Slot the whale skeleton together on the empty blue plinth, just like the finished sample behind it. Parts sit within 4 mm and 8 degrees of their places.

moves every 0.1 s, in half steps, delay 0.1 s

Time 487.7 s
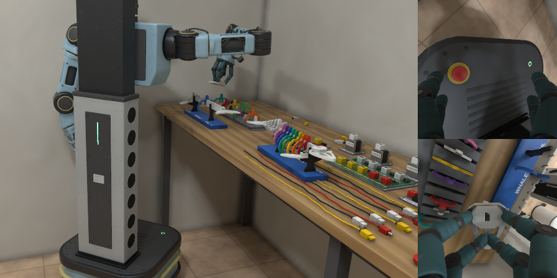C516 R517563713472595484436469430035t518474631i519526631m481505630r481495630e548517647 L407707682553585499578451462112t519566631i519434631m481434631r481566631e354589674

B476505421
B477505424
B479504429
B481504436
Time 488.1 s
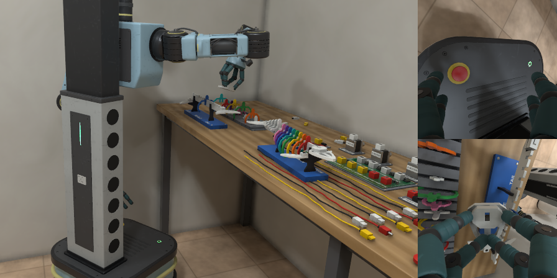C516 R524563680469595491422469446035t518474631i519526631m481505630r481495630e540517609 L410707675552585487568451446112t519566631i519434631m481434631r481566631e357589680

B483503445
B487502455
B490501467
B494501480
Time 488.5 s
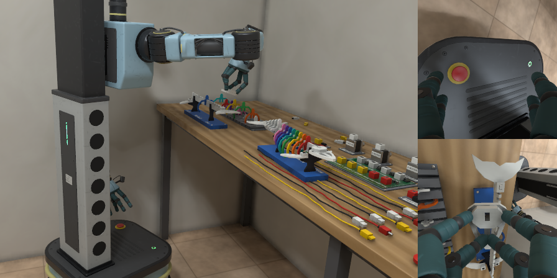C516 R525563657468595496414469460035t518474631i519526631m481505630r481495630e529517584 L412707670549585479558450435112t519566631i519434631m481434631r481566631e360589684

hold
hold
hold
hold
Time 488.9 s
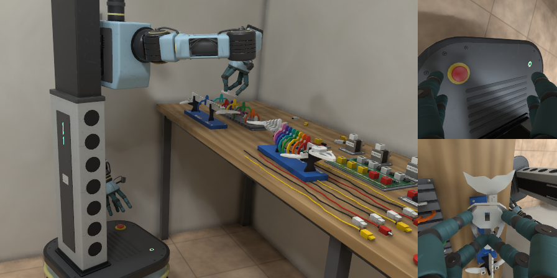C516 R525563652468595497412469463035t518474631i519526631m481505630r481495630e526517579 L412707669548585477556450433112t519566631i519434631m481434631r481566631e361589684

hold
R492498507
R486500520
R475502543
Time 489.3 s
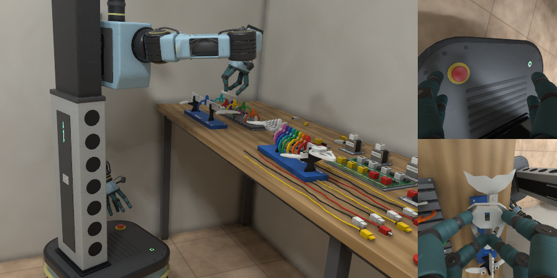C516 R524563653468595497412469463035t518474631i519526631m481505630r481495630e526517580 L412707669548585477556450433112t519566631i519434631m481434631r481566631e361589684

R463502564
R451502585
R442502596
R440504604
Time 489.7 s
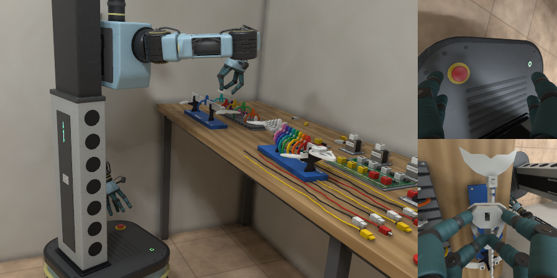C516 R520564662468595497413469463035t518474631i519526631m481505630r481495630e528516588 L412707669548585477556450433112t519566631i519434631m481434631r481566631e361589684

R438504607
R438504607
R436504606e483492606
R438504607503500499500
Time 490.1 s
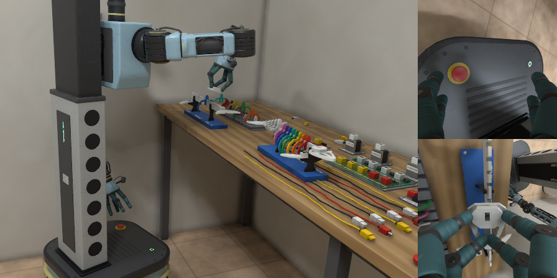C516 R510564680468595497413469463035t518474631i519526631m481505630r481495630e528516605 L412707669548585477556450433112t519566631i519434631m481434631r481566631e361589684

R439504605
R438504607
R439506605
R440506604
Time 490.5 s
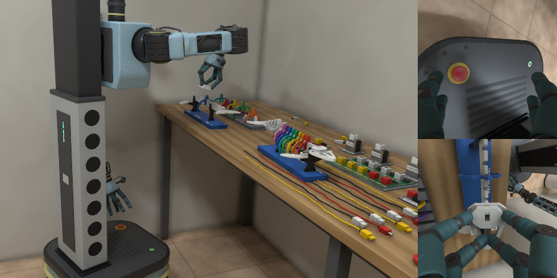C516 R499565698468595497413469463035t518474631i519526631m481505630r481495630e523515624 L412707669548585477556450433112t519566631i519434631m481434631r481566631e361589684

R442508600
R450512586503500499500
R459520566
R477524540
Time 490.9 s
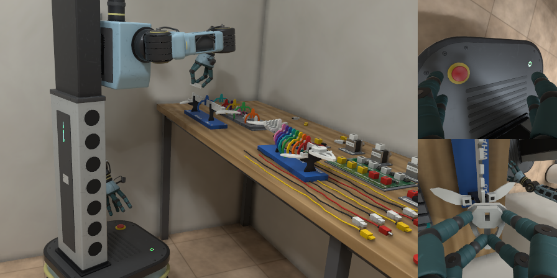C516 R489567717468595497413469462035t518474631i519526631m481505630r481495630e510517644 L412707670548585477555450433112t519566631i519434631m481434631r481566631e361589684

R490522517
R498514503
hold
hold
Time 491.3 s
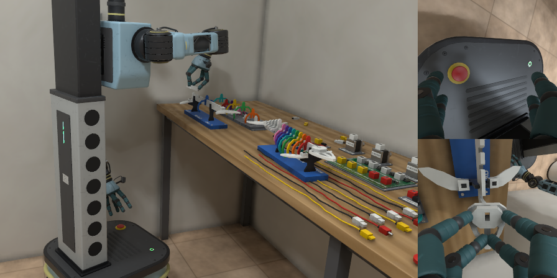C516 R486571721468595497413469462035t518474631i519526631m481505630r481495630e508518646 L412707670548585477555450433112t519566631i519434631m481434631r481566631e361589684

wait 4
R502500497
hold
hold
R499498497
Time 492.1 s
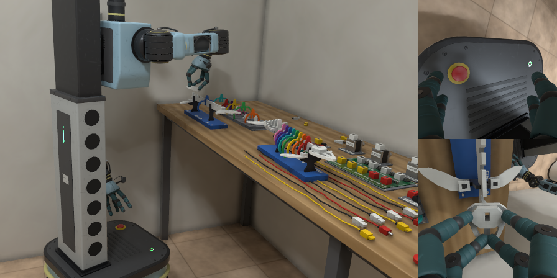C516 R487571721468595498413469462035t518474631i519526631m481505630r481495630e508518646 L412707669548585477555450433112t519566631i519434631m481434631r481566631e361589684

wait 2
R499500497
R500506496499498502500
R502510497
R502510497
R499508497
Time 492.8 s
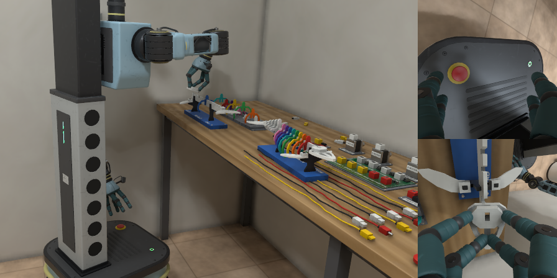C516 R487572721467594497413469462035t518474631i519526631m481505630r481495630e508519646 L412707669548585477556450433112t519566631i519434631m481434631r481566631e361589684

hold
R497502498
R497500498
R495500497
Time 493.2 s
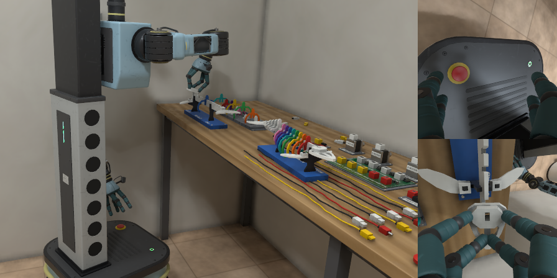C516 R487573721467594497413469462035t518474631i519526631m481505630r481495630e508519646 L412707669548585477555450433112t519566631i519434631m481434631r481566631e361589684

R496500495
R496500495501500498500
R496500495503500495500
R496498495504500489500
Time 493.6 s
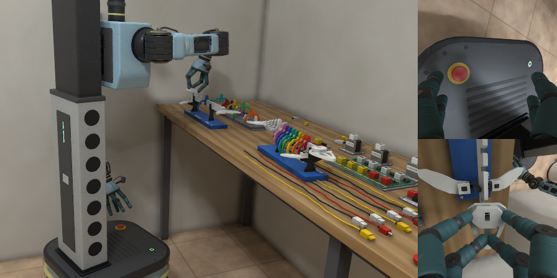C516 R486574720468595497413470461035t518474631i519526631m481505630r481495630e509519645 L412707669548585477556450433112t519566631i519434631m481434631r481566631e361589684

R496498495506500485500
R496498495508500482500
R493500496508500482500
R493500496509500480500
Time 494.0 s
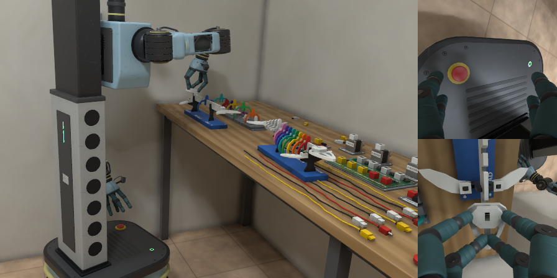C516 R486574720478597501410480460035t518474631i519526631m481505630r481495630e510517644 L412707669548585477555450433112t519566631i519434631m481434631r481566631e361589684

R493502496509500480500
R496502495509500480500
R498502496508500482500
R498504496506500485500
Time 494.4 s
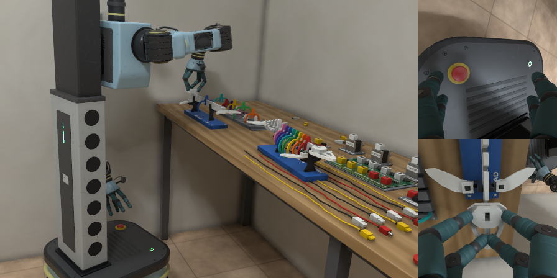C516 R485574720488599506409491460035t518474631i519526631m481505630r481495630e511515643 L412707669548585477555450433112t519566631i519434631m481434631r481566631e361589684

R497508498504500489500
R498508499505500491500
R499510497503500495500
R499510497
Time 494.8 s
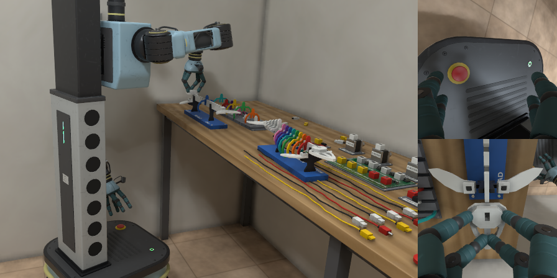C516 R485576720495599509409499460035t518474631i519526631m481505630r481495630e511513642 L412707670548585477555450433112t519566631i519434631m481434631r481566631e361589684

R499510497
R499510497
hold
hold
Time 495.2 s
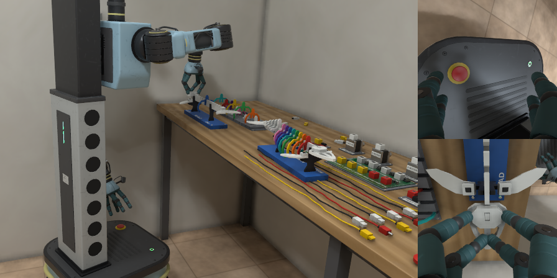C516 R485578720495599509408499460035t518474631i519526631m481505630r481495630e511514642 L412707670548585477555450433112t519566631i519434631m481434631r481566631e361589684

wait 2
Rt500512497i500480494m500485492r500516492
Rt500505499i500491498m500493497r500507497
Rt500499500i500501500m500501500r500499500
Rt500497500i500503500m500503500r500497500
Rt500495500i500505500m500505500r500495500
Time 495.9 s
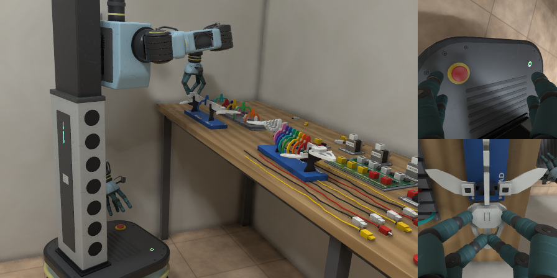C516 R485578720495599509408499460037t518473631i519526631m481507630r481493631e511514642 L412707669548585477555450433112t519566631i519434631m481434631r481566631e361589684

Rt500486500i500514500m500522500r500478500
Rt500489501i500511500m500525501r500475501
Rt500495500i500505500
Rt500503500i500498500m500512500r500488500
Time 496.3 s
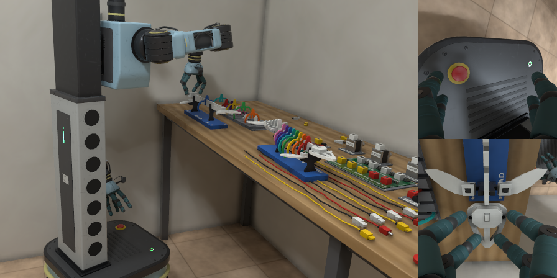C516 R485578720495599509408499460060t518461631i519537631m481525631r481475631e511514642 L412707669548585477555450433112t519566631i519434631m481434631r481566631e361589684

Rt500505500
R501498498r500497500
R501490498
R501480498m500501500
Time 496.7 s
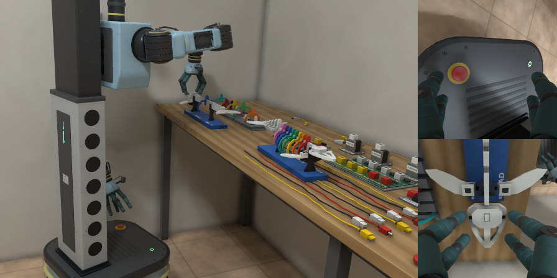C516 R485578720495599509408499460052t518466631i519534631m481533631r481467631e511514642 L412707669548585477555450433112t519566631i519434631m481434631r481566631e361589684

R515468490502500501500
R537462480506500501500
R566468467513500505500
R591478456518500508500
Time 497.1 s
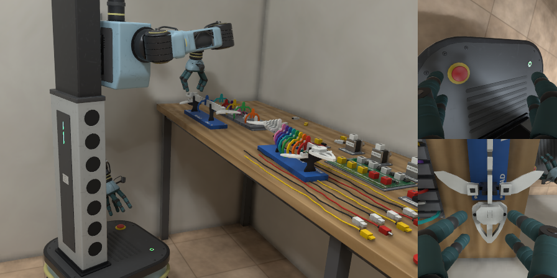C516 R489573718495599511408500460052t518466631i519534631m481534631r481466631e515512637 L412707670548585477555450433112t519566631i519434631m481434631r481566631e361589684

R606488449523500511500
R610494446526500511500e557516385
R611498444530502513500e548518382
R608498445530502513500e538528383
